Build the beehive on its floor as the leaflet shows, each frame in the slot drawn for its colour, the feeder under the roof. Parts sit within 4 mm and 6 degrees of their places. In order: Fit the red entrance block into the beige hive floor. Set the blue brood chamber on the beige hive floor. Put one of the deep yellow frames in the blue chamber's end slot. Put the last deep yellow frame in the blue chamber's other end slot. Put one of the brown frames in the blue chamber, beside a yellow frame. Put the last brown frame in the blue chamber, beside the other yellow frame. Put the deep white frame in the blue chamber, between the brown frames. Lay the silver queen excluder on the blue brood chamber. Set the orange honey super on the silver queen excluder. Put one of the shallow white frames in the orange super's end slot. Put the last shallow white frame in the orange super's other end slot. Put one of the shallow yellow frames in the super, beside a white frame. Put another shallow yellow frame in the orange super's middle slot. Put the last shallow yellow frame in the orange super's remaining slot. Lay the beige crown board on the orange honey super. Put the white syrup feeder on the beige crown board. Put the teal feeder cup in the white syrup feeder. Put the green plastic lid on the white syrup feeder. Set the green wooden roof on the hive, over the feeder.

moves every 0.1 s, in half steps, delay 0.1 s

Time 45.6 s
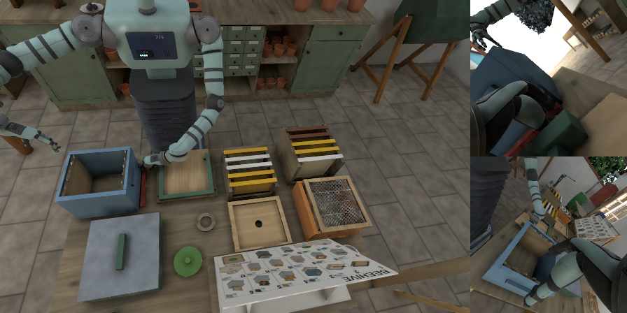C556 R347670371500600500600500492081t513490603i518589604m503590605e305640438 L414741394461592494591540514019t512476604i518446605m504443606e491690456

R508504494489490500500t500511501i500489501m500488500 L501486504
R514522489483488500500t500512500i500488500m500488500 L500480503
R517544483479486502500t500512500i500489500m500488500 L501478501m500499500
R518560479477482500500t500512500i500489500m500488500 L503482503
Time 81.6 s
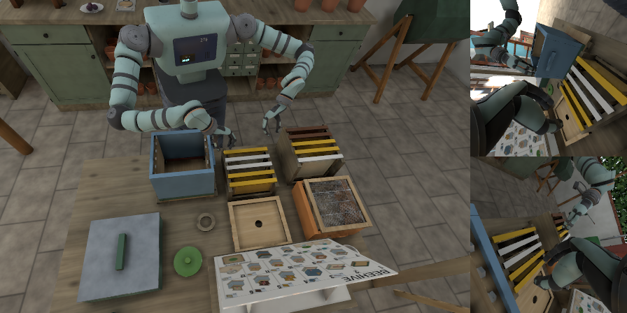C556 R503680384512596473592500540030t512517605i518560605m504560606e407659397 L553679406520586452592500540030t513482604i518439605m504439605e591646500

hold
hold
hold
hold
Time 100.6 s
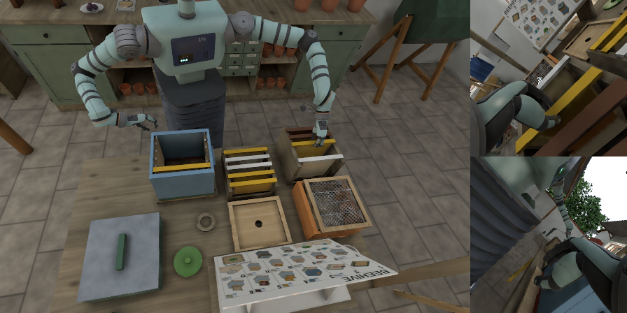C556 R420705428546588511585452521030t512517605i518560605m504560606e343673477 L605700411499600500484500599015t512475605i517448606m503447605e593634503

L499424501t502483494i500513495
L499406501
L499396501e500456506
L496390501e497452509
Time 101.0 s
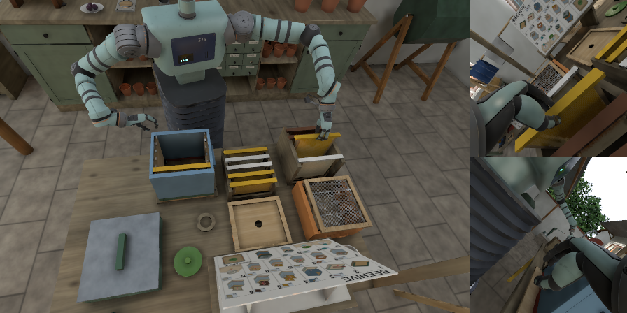C556 R420705428546588511585452521030t512517605i518560605m504560606e343673477 L605683411500600500484500599015t512476605i518449606m503447605e593624506

L493388501e497458503
L489386500e499460501
L477392500e494466497
L463394500e493462499
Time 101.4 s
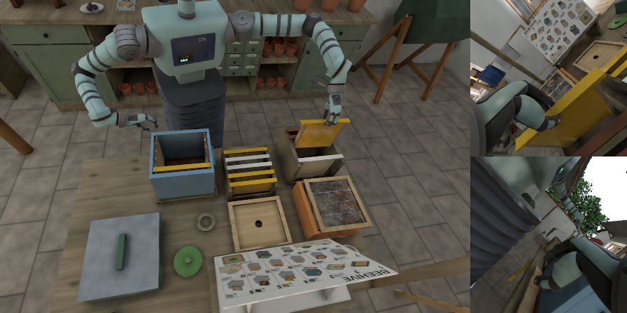C556 R420705428546588511585452521030t512517605i518560605m504560606e343673477 L604660411499600500484500599015t512476604i518449606m503447605e592615507

L448404499500502500500
L432416498
L415430498
L404448495
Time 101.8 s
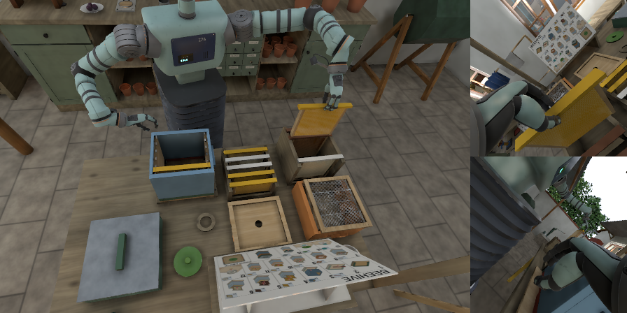C556 R420705428546588511585452521030t512517605i518560605m504560606e343673477 L591641410500600500485500599015t512476604i518449606m503447605e591609506

L398466496
L395480496
L392490496t503483495i499512496
L391496497
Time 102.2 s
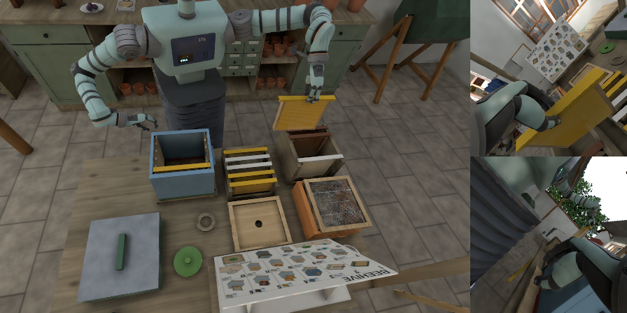C556 R420705428546588512585452521030t512517605i518560605m504560606e343673477 L569635409500600500485500599015t512476604i518449606m503447605e589605500

L391500497
L392500496
L392500496
L394500497
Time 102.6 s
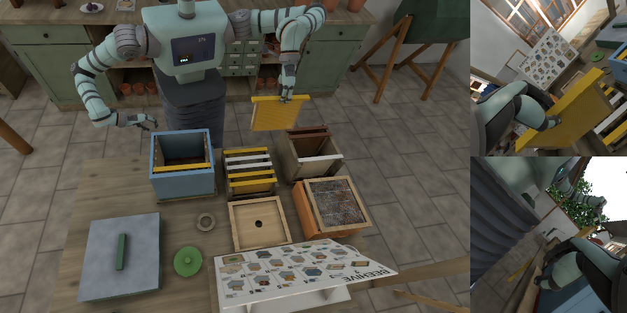C556 R420705427546588512585452521030t512517605i518560605m504560606e343673477 L545636407500600500485500599015t513476605i518449606m503447605e585602488

L394500497
L394500497
L392500498
L394500497
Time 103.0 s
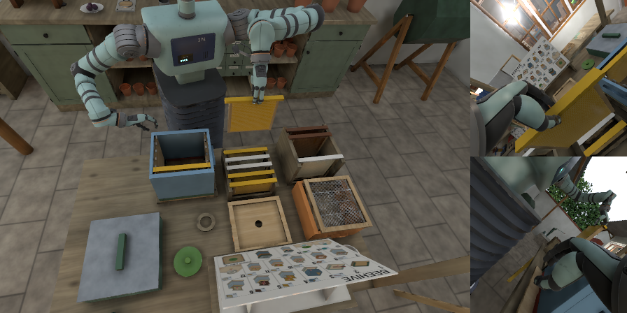C556 R420705427546588512585452521030t512517605i518560605m504560606e343673477 L521637406500600500485500599015t513476605i518448606m503447605e575597473

L394500497
L394500497
L394500497
L395502498
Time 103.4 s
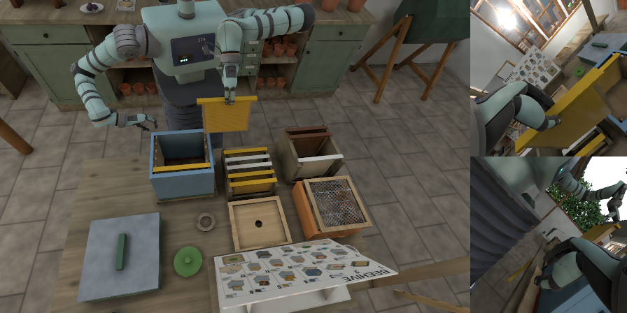C556 R420705427546588512585452521030t512517605i518560605m504560606e343673477 L500638404500600500485500599015t513476605i518448606m503447605e563592462

L395502498
L395502498
L398502498
L409504498
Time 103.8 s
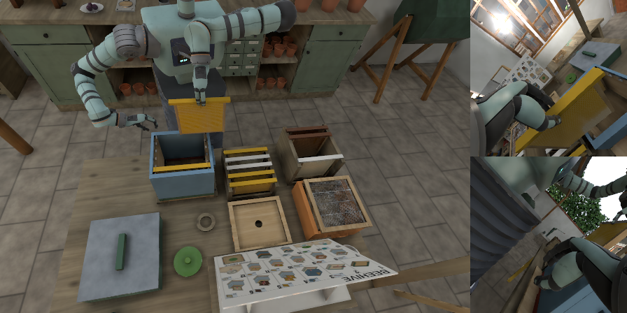C556 R420705427546588512585452521030t512517605i518560605m504560606e343673477 L473639403500600500485500599015t513476605i518448606m503447605e538587450

L425506499
L448510499
L470516502
L487512502
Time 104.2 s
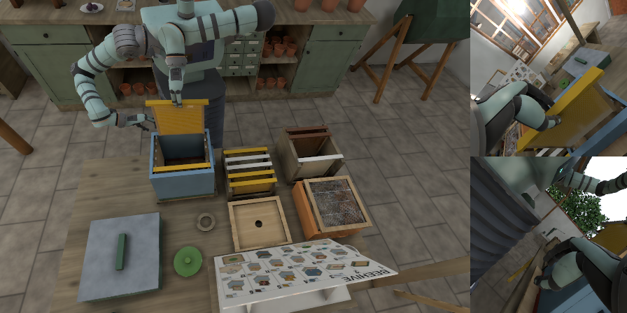C556 R419705427546588512585452521030t512517605i518560605m504560606e343673477 L459642402500600500485500599015t513476605i518448606m503447605e527587448

hold
hold
hold
L501496504t503482494
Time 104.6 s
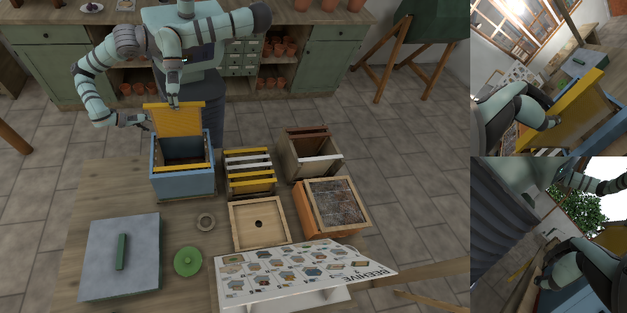C556 R420705427546588512585452521030t512517605i518560605m504560606e343673477 L457644402500600500485500599015t513476605i518448606m503447605e525589447

L501508501
L504528499501498501500
L506550497501496501500
L504568499
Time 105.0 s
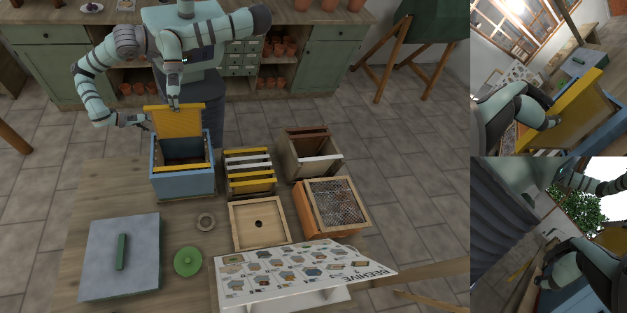C556 R419705427546588511585452521030t512517605i518560605m504560606e343673477 L457647401499600500484500599015t513475605i518448606m503447605e525590446

L501580501500498500500
L500586503e493560476
L501586504e496562479
L501582504
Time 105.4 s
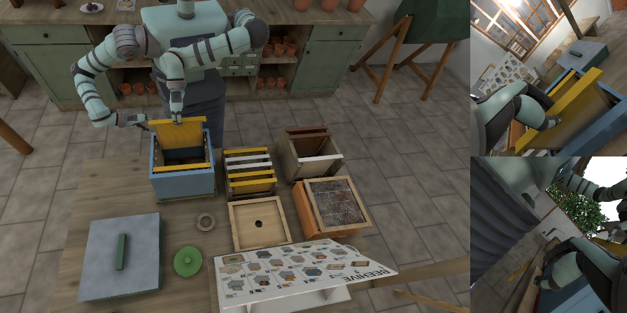C556 R419705427546588512585452521030t512517605i518560605m504560606e343673477 L458668401499600501483499599015t514475605i518448606m503447605e524604440

L501570504
L503556503
L501546504
L501532504
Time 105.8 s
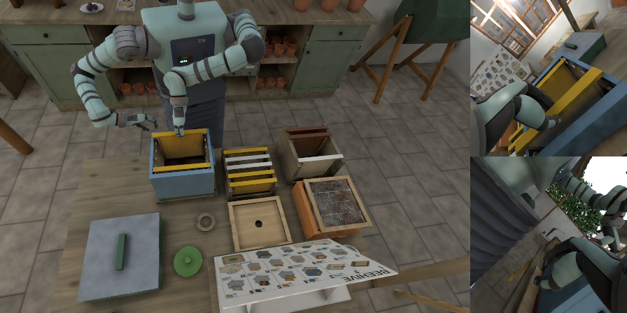C556 R420705427546588511585452521030t512517605i518560605m504560606e343673477 L458684401499600501483499599015t514475605i518448606m503447605e523613438

L500518503
hold
hold
hold
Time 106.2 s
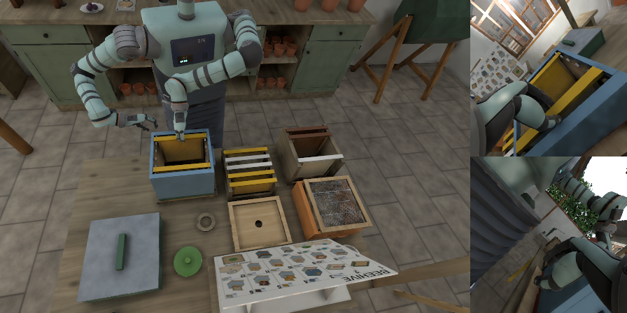C556 R420705427546588512585452521030t512517605i518560605m504560606e343673477 L458688401499600501483499599015t514475605i518448606m503447605e522615438

hold
hold
L503496503
L506496503
L503494503
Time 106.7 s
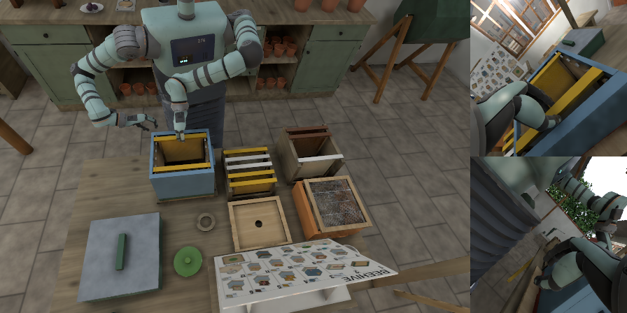C556 R420705427546588512585452521030t512517605i518560605m504560606e343673477 L458688401499600501483499599015t514475605i518448606m503447605e523615438

hold
hold
L501498504t501487496i499509497m500504499
Lt500495499i500503499m500501500
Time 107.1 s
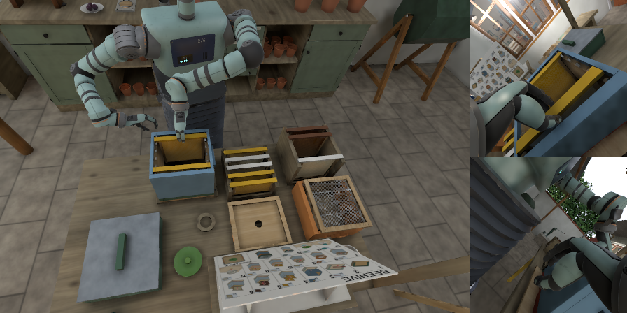C556 R420705427546588512585452521030t512517605i518560605m504560606e343673477 L458688401499600501483499599015t514475605i518448606m503447605e522615438

Lt500501500i500499500m500499500
Lt500502500i500499500
L500494503t500503500i500499500m500498499
L501490504t500503500i500498500
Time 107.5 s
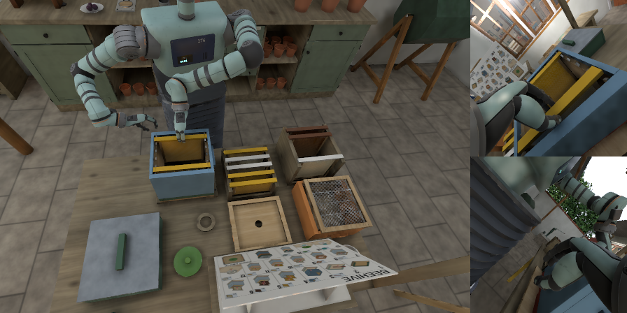C556 R420705427546588512585452521030t512517605i518560605m504560606e343673477 L458688401499600501483499599018t514476604i518446606m503446606e522615438

L501478504t500506500i500494499m500495500
L506466503t499507500m500496500
L527462507t499503500i499496499
L552464509t499500500i499499500
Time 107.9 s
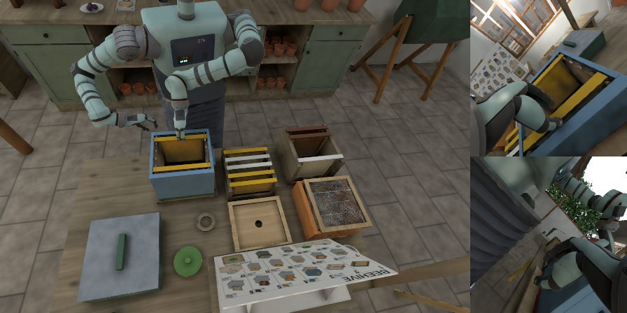C556 R419705428546588512585452521030t512517605i518560605m504560606e343673477 L459683401499600500483499599028t513482604i518441606m503441605e526611439

L579476513t500498500
L598486514i500501500
L608494516
L609500517
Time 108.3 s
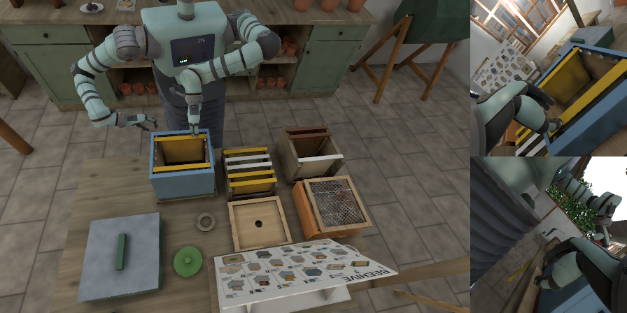C556 R420705427546588512585452521030t512517605i518560605m504560606e343673477 L474679403499600500483500599027t513481604i518441606m503441605e539607442

L608504519501502499500
L606506517
L608506516
L608506516
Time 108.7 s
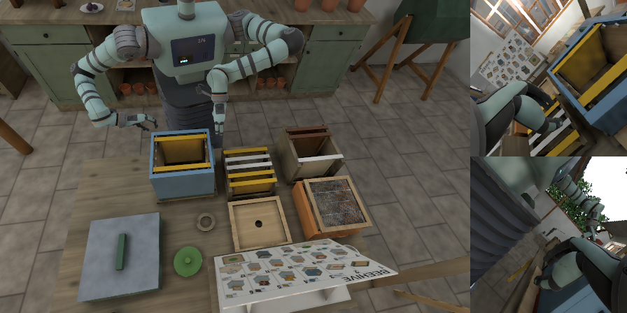C556 R420705427546588511585452521030t512517605i518560605m504560606e343673477 L498680406499600500484500599026t513480604i518441605m503441605e561609453

L608506519
L608506519
L606506517e556504580
L606508514e549500581
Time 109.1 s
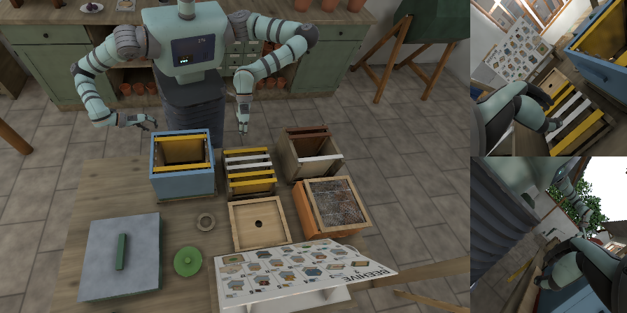C556 R420705427546588512585452521030t512517605i518560605m504560606e343673477 L525682410499600501484499599026t513480604i518441605m503441605e581611475

L606506514499500499500
L606508517
L606506517
L606506517
